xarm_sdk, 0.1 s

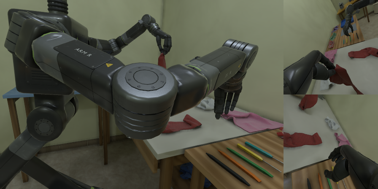R 569 -180 942, 0 0 -100, 53 85 0, 37, tips 15 21 124, 21 73 125, 4 73 125, -12 73 122, -28 75 109. L 479 270 1136, 11 -12 -99, -67 73 -16, 0, tips 16 -40 125, 22 -53 126, 8 -50 127, -13 -47 121, -27 -48 109. Base. Camera 235 -663 1139, 13 96 -26, 99 -12 4
right.set_servo_cartesian([569.5, -179.7, 942.3, -180.0, -0.1, 148.0])
right.set_gripper_position(328)
right.move_thumb(15.3, 20.8, 124.1)
right.move_index(21.0, 72.9, 124.9)
right.move_middle(4.0, 72.6, 124.8)
right.move_ring(-12.3, 72.8, 121.6)
right.move_little(-27.5, 75.1, 109.0)
left.set_servo_cartesian([479.1, 269.5, 1135.8, -170.7, -0.2, -137.4])
left.set_gripper_position(0)
left.move_thumb(16.2, -39.9, 125.1)
left.move_index(22.1, -52.9, 126.5)
left.move_middle(8.1, -49.7, 126.5)
left.move_ring(-12.8, -47.1, 121.2)
left.move_little(-27.2, -48.4, 109.3)
base.move(0.0, 0.0, 0.0)

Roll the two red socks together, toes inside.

right.set_servo_cartesian([569.5, -179.8, 942.2, -180.0, -0.2, 148.0])
right.set_gripper_position(329)
right.move_thumb(15.3, 20.9, 124.1)
right.move_index(21.0, 73.0, 124.9)
right.move_middle(4.4, 71.8, 124.6)
right.move_ring(-12.0, 72.3, 121.2)
right.move_little(-27.3, 75.5, 109.4)
left.set_servo_cartesian([465.8, 273.2, 1161.6, -170.7, -0.3, -133.9])
left.move_thumb(19.6, -75.0, 107.3)
left.move_index(18.9, -30.8, 116.4)
left.move_middle(5.2, -38.6, 120.6)
left.move_ring(-12.8, -47.0, 121.1)
left.move_little(-27.1, -48.4, 109.3)
base.move(-0.2, 0.1, 0.0)
